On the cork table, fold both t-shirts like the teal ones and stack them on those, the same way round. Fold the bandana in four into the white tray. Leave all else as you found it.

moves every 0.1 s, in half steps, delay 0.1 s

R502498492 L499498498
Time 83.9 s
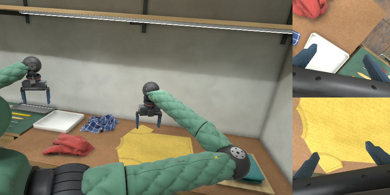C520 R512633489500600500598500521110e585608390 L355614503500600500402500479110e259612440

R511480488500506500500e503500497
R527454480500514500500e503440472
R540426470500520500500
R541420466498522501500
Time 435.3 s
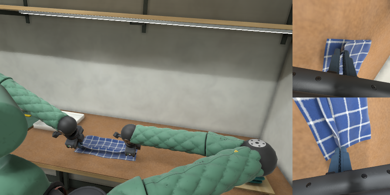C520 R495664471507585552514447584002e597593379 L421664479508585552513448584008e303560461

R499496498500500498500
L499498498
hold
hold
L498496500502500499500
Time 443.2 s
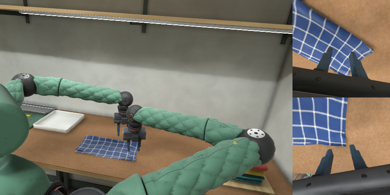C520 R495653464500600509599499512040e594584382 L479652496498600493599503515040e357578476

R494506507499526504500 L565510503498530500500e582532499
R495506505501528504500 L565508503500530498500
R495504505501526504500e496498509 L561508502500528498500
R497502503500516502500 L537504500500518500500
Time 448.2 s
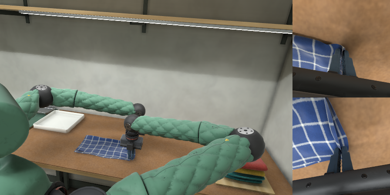C520 R492668467499600507599502485005e591588390 L495669497498600494599501484007e374592478

hold
hold
hold
R497500497e497500505 L496502499
R496498499e497498503 L496498499e512506501
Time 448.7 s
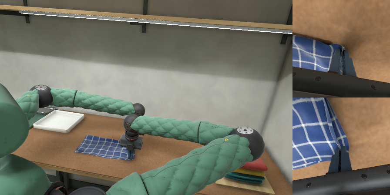C520 R492668467499600507599502485002e591588391 L495669497498600494599501484007e373592478

R496494499 L494494499e513502499
R497488497 L496490499
R497480497 L494482499
R494474499 L494474499
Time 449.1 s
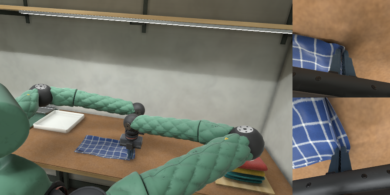C520 R491667467499600507599502485002e591587390 L495667497497600494599502485005e373590477

R492468500 L492468498500500500495
R490466500 L490466500
R492476498 L492476500
L496488499
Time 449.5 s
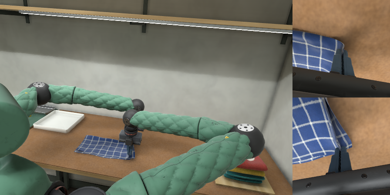C520 R490661467499600507599502485002e591585390 L493662497497600494599502485002e371588477

hold
hold
hold
hold
R502496499500500500540
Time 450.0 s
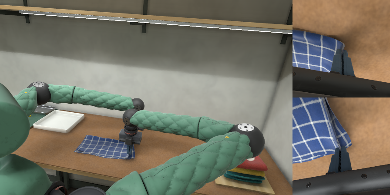C520 R490661467499600507599502485002e591584390 L493661497497600494599502485002e371588477

R509498498501500502540
R511498498501500502540
R511498496500500502538
R511498498
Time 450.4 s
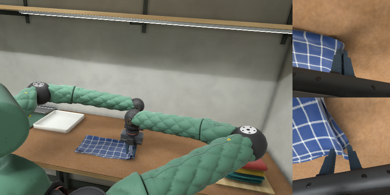C520 R492661467498600508599503485039e592585388 L493661497497600494599502485002e371588477

R511500498
R511498498502500500500e504504493
R509498498501500502500
R507502497
